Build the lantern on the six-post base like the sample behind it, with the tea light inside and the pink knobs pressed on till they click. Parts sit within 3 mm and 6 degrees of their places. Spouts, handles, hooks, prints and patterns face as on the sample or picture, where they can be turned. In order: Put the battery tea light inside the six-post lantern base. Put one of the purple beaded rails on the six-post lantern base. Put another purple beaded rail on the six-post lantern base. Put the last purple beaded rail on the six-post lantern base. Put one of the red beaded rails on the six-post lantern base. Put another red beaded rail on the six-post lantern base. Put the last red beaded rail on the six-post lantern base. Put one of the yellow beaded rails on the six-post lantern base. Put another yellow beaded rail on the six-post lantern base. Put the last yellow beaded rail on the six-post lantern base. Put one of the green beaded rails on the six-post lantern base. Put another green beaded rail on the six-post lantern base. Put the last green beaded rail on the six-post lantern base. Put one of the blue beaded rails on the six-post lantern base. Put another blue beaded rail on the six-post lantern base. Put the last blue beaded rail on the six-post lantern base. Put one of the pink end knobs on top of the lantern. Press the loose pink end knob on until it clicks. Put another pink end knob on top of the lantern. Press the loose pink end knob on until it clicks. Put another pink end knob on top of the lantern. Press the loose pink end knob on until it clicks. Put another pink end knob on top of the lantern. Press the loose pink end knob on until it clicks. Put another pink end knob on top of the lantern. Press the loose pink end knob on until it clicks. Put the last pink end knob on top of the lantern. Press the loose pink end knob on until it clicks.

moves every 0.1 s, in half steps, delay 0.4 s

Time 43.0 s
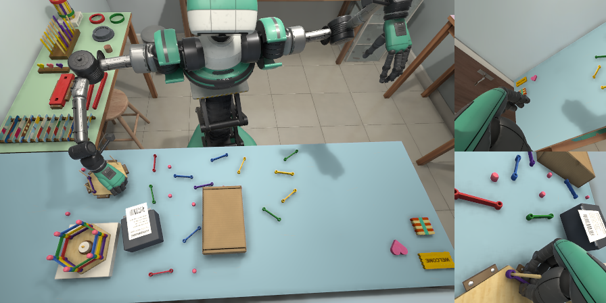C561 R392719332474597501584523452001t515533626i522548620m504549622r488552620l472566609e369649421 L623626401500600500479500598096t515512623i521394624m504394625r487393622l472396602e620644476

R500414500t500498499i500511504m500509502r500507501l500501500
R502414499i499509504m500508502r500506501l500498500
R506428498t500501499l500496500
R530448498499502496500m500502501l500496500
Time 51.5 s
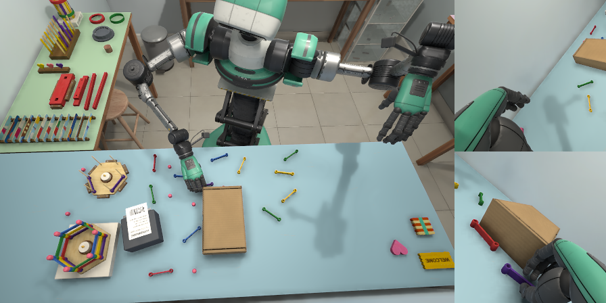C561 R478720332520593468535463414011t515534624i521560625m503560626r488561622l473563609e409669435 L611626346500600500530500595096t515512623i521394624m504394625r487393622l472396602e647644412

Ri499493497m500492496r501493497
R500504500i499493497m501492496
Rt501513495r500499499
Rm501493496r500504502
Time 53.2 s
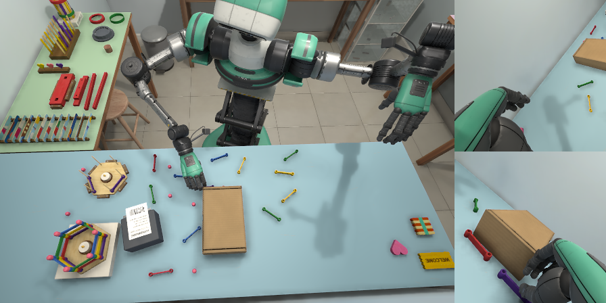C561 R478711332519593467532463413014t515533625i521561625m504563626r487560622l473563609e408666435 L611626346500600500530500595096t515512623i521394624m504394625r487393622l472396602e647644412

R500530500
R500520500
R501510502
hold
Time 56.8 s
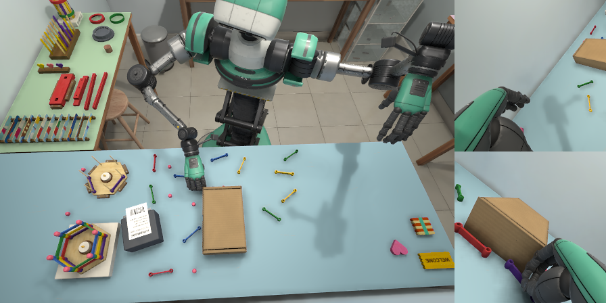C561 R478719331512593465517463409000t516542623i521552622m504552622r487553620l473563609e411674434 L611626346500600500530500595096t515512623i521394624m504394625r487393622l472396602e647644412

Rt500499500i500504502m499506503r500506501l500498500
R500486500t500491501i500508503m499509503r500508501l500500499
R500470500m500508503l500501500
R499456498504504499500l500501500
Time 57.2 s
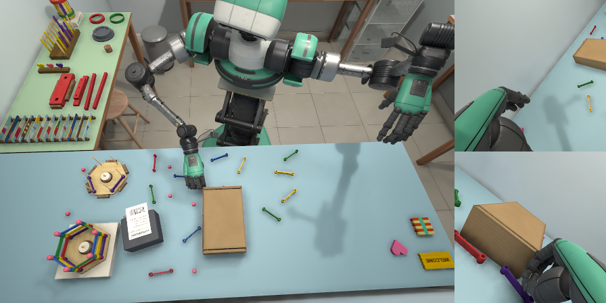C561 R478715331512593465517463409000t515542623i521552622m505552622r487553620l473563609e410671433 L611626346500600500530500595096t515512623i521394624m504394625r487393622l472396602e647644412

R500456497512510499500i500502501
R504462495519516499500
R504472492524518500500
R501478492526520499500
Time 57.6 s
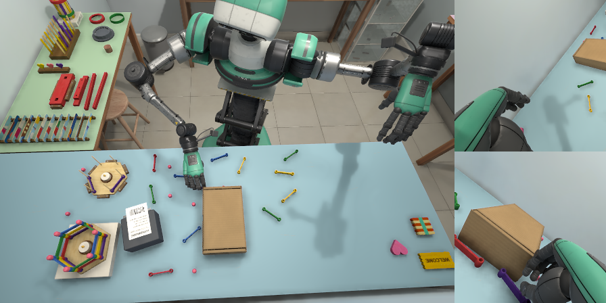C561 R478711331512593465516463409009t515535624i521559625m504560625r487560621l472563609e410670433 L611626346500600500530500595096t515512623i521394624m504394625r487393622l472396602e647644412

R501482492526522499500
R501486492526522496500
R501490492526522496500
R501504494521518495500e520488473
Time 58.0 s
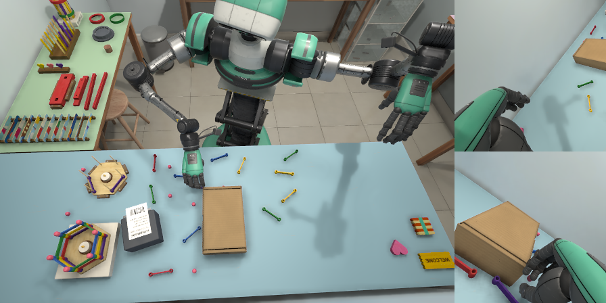C561 R478704330510597477506476403011t515534624i521560626m504560625r487561621l472563609e412666428 L611626346500600500530500595096t515512623i521394624m504394625r487393622l472396602e647644412

R500524497513512498500
R499546498506506498500
R498562501
R500562500i500505501
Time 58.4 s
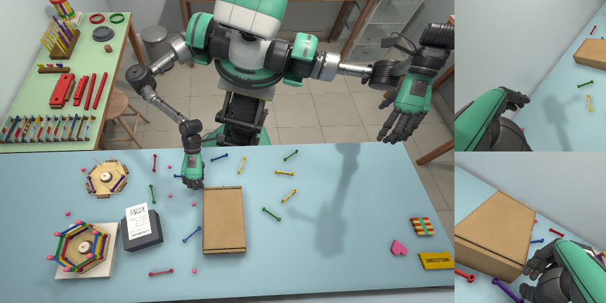C561 R479702329511599493490494401012t515534624i521560626m504560625r487561621l472563609e416663421 L611626346500600500530500595096t515512623i521394624m504394625r487393622l472396602e647644412

R498562501504500502500i500510503
R498564501i501513504
Ri501515505
R498564504i501517505
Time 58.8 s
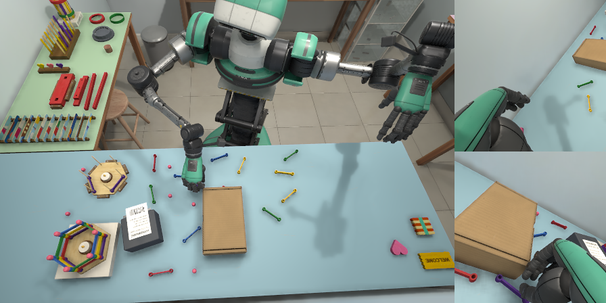C561 R479707329513599494486496401007t515534624i521552623m504560625r487561621l472563609e418664419 L611626347500600500530500595096t515512623i521394624m504394625r487393622l472396602e647644412

Ri501519505
Ri501521505
R498562501i501522505
R498554501i501523505
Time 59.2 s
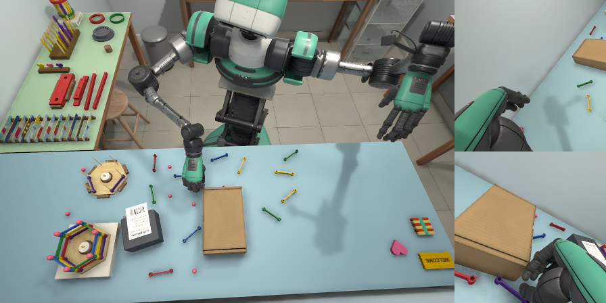C561 R479707328513599491486493401007t515534624i520551622m504560625r487561621l472563609e418665420 L612626347500600499530500595096t515512623i521394624m504394625r487393622l472396602e647644412

R497548502i502525505
R491544509i502525505
R487542512i502525504
R487542509
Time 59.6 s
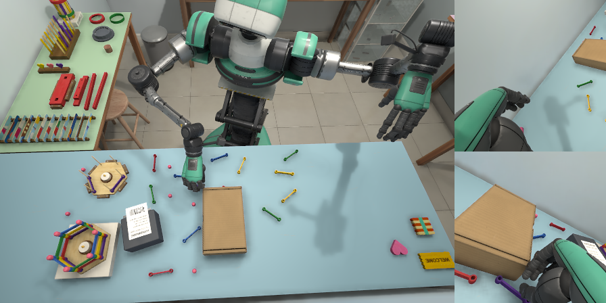C561 R479707329513599491486492401008t515534624i520553623m504560625r487561621l472563609e418666420 L612626348500600499530501595096t515512623i521394624m504394625r487393622l472396602e647644412

Ri501519502
Ri500506501
Ri499488499
Ri499484498
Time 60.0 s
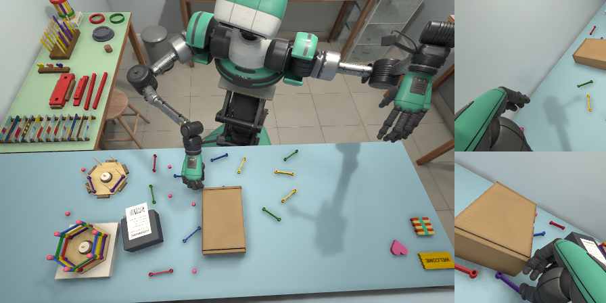C561 R478707331512599492486494401013t515534624i521563626m504560625r487561621l472563609e417665421 L612626347500600499530500595096t515512623i521394624m504394625r487393622l472396602e647644412

Ri499486497
R498500501
Ri500497499
R498500501
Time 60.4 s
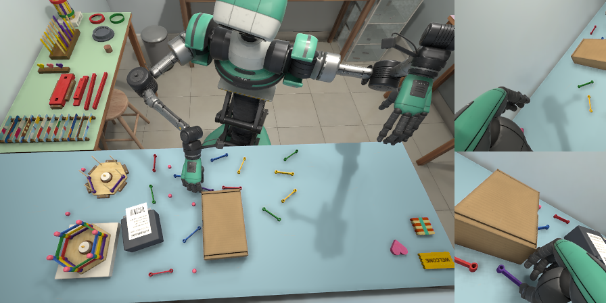C561 R477713331512599496486498401017t516533624i522571628m504560625r487561621l472563609e417667421 L611626346500600500530500595096t515512623i521394624m504394625r487393622l472396602e647644412

hold
hold
hold
R499510496493500497500t499499500i500501500m500501500r500501500l500501500
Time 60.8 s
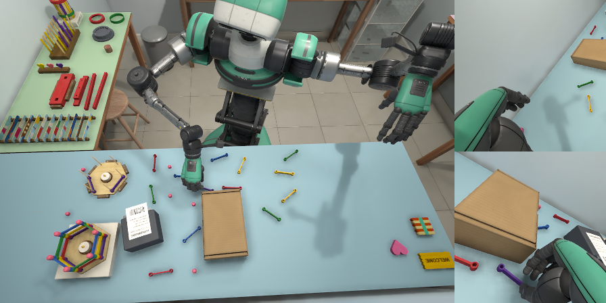C561 R477712331512599497486498401012t515533624i521561625m504560625r487561621l472563609e417666421 L611626346500600500530500595096t515512623i521394624m504394625r487393622l472396602e647644412

R498516494488500494500
R498520494488500494500e492510513
R498518497492500496500
R499512498494500499500
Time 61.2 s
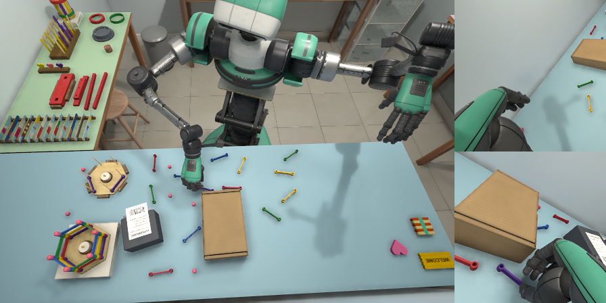C561 R477712331512599496486498401012t515533624i521560625m504560625r487561621l472563609e417666421 L611626346500600500530500595096t515512623i521394624m504394625r487393622l472396602e647644412

R500506500
hold
hold
hold
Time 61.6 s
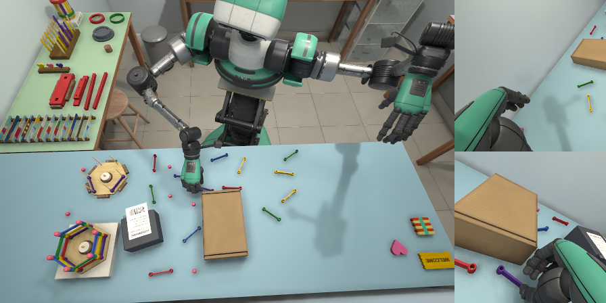C561 R477716330515598489486491401014t515532624i521561625m504561625r487562621l472564609e416668424 L611626346500600500530500595096t515512623i521394624m504394625r487393622l472396602e647644412

hold
R500502497
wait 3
R498508501
R497514502
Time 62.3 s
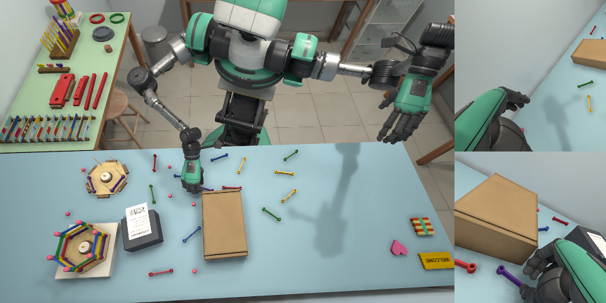C561 R477716330515598488486491401014t515532624i521561625m504561625r487562621l472564609e416669424 L611626346500600500530500595096t515512623i521394624m504394625r487393622l472396602e647644412

R497520502
R498520501
R500516500
R500510500
hold
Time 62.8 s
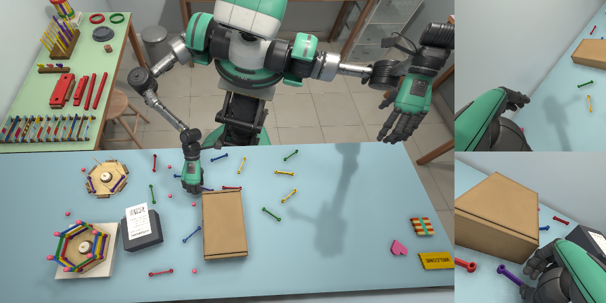C561 R477718330515598489486491401014t515532624i521561625m504561625r487562621l472564609e416669424 L611626346500600500530500595096t515512623i521394624m504394625r487393622l472396602e647644412

hold
Rt500499500i500496500m500495500
Rt501508500i500491497m500493498
Rt502512498i500491497m500492497
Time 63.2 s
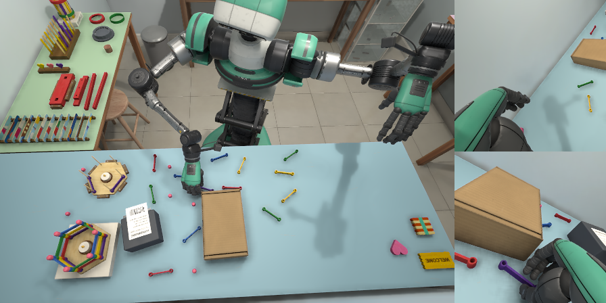C561 R476721330515598488486491401014t515532624i521561625m504561625r487562621l472564609e416671424 L611626346500600500530500595096t515512623i521394624m504394625r487393622l472396602e647644412

Rt502512498i499491497m500491496
Rt501508498i499491496
Rm501492496
Rm501492495
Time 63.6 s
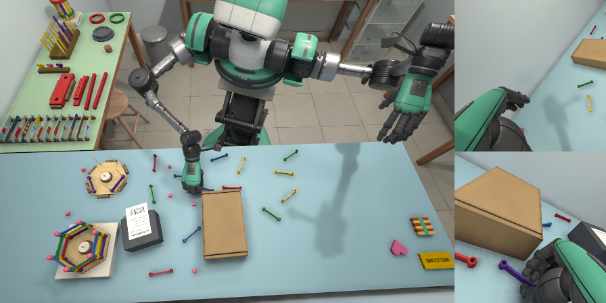C561 R476721330515598489486491401005t515535624i521555624m504556624r487562621l472564609e416671424 L611626346500600500530500595096t515512623i521394624m504394625r487393622l472396602e647644412

Rt501509497i500494497m501492495
Rm500492495
Ri500495498
hold
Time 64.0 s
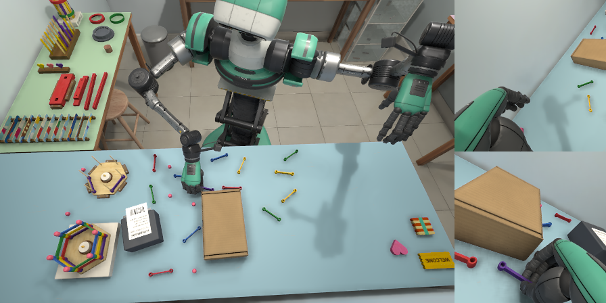C561 R476721330515598488486491401000t516538624i521552622m504552623r487562621l472564609e416671424 L611626346500600500530500595096t515512623i521394624m504394625r487393622l472396602e647644412

hold
R491486504502498499500
R477468506
R450450509503496500500
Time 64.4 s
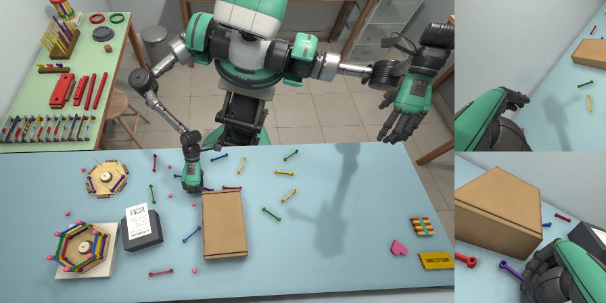C561 R476721330515598489486491401000t516537624i521552622m504550621r487562621l472564609e416671424 L611626346500600500530500595096t515512623i521394624m504394625r487393622l472396602e647644412

R426444514504494499500
R407446518506492498500e459458549
R399450521508490497500
R398456522509490499500
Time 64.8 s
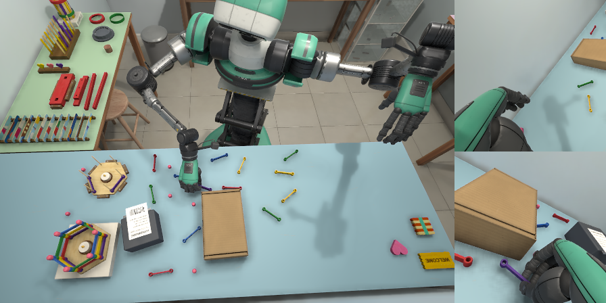C561 R474717331515598490487491401000t516537624i521552622m504549621r487562621l472564609e414670426 L611626346500600500530500595096t515512623i521394624m504394625r487393622l472396602e647644412

R396460520509490499500
R395462521509490499500
R393464523509490499500
R393468523507490500500
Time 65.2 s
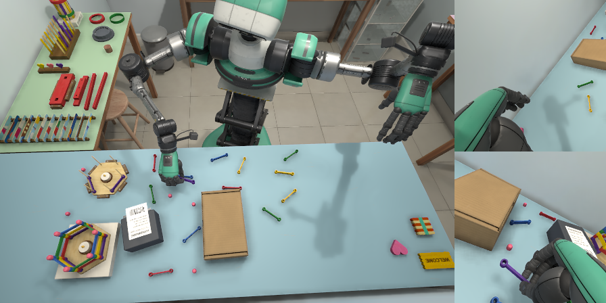C561 R455707335517598495493496400000t516537624i521552622m504549621r487562621l472564609e407662435 L611626346500600500530500595096t515512623i521394624m504394625r487393622l472396602e647644412

R395470521508490501500
R395472521508490501500e493482515
R393474523509490499500e496482508
R390476522509490499500
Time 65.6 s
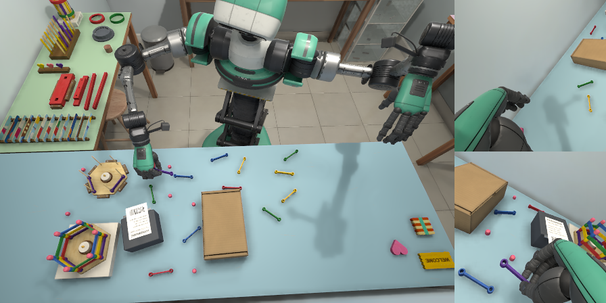C561 R434699339518598502500502400000t516537624i521552622m504549621r487562621l472564609e403658444 L611626346500600500530500595096t515512623i521394624m504394625r487393622l472396602e647644412

R390478522508490501500
R392482521508490501500
R393486523508490501500
R393492523508490501500
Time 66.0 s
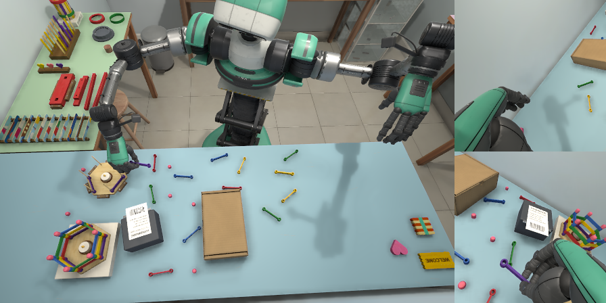C561 R412694344518598508507507400000t516537624i521552622m504549621r487562621l472564609e401655447 L611626346500600500530500595096t515512623i521394624m504394625r487393622l472396602e647644412

R395498521508490501500
R410510518507492503500
R429520514506494501500
R455526510504496502500
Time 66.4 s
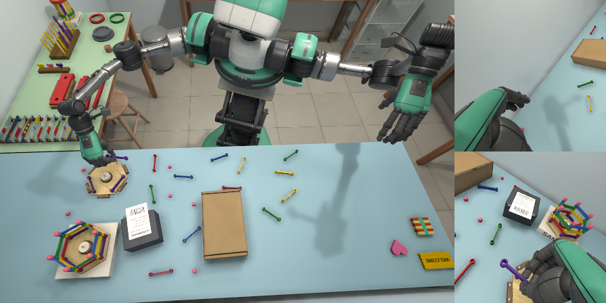C561 R391691349517597515514513402000t516537624i521552622m504549621r487562621l472564609e402654444 L611626346500600500530500595096t515512623i521394624m504394625r487393622l472396602e647644412

R479524505
R492514503
hold
hold
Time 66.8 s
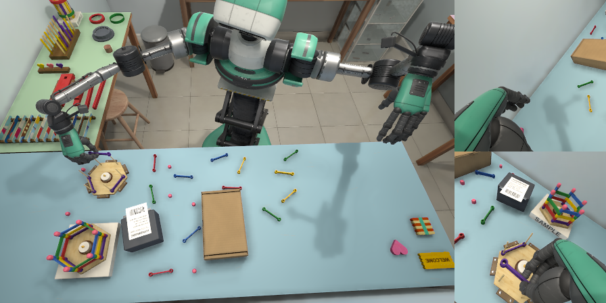C561 R374693353516597520519517403000t516537624i521552622m504549621r487562621l472564609e406652434 L611626346500600500530500595096t515512623i521394624m504394625r487393622l472396602e647644412

hold
R498502501500494497500
R498504501501488494500
R500504500501488494500
R501504502500492497500
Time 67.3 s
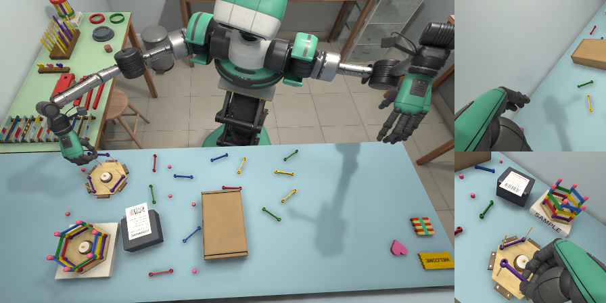C561 R372696353515597521519518403000t516537624i521552622m504549621r487562621l472564609e407652432 L611626346500600500530500595096t515512623i521394624m504394625r487393622l472396602e647644412

R500504503
R500506503
R500510500
R500516500
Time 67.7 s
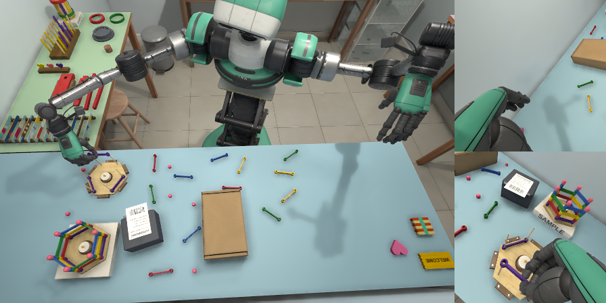C561 R372696353517596522525517405000t516537624i521552622m504549621r487562621l472564609e411651426 L611626346500600500530500595096t515512623i521394624m504394625r487393622l472396602e647644412

R500532500
R500550500
R500562500
R500564500
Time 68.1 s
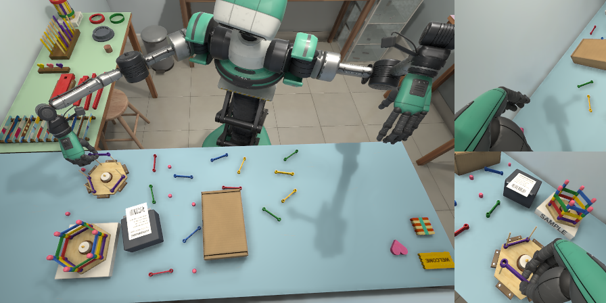C561 R372698354517596522527517405000t516537624i521552622m504549621r487562621l472564609e412651425 L611626346500600500530500595096t515512623i521394624m504394625r487393622l472396602e647644412

R500562500
R503558500e525516473
R501538502e516510481
R502520503e502510496
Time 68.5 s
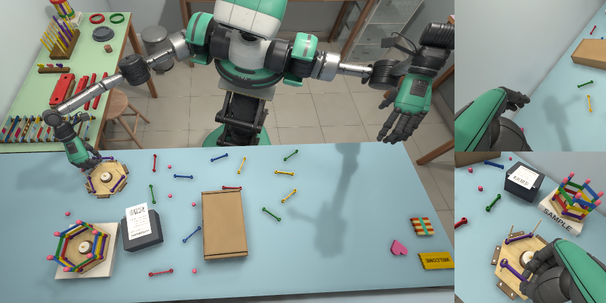C561 R372707353517596522527517405000t516537625i521552622m504549621r487562621l472564609e412655424 L611626346500600500530500595096t515512623i521394624m504394625r487393622l472396602e647644412

Re494504505
Rm501503502
Rm501504503
Rm501505504
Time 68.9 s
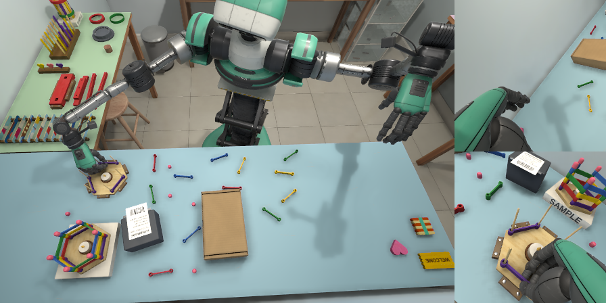C561 R373718354517596522527517405000t516537625i521552622m504549621r487561621l472564609e416658420 L611626346500600500530500595096t515512623i521394624m504394625r487393622l472396602e647644412

Rm500503502
Rt500508497i500496498m500500499
Rt500503499i500498499m500499499
R500500503t500499500i500501500
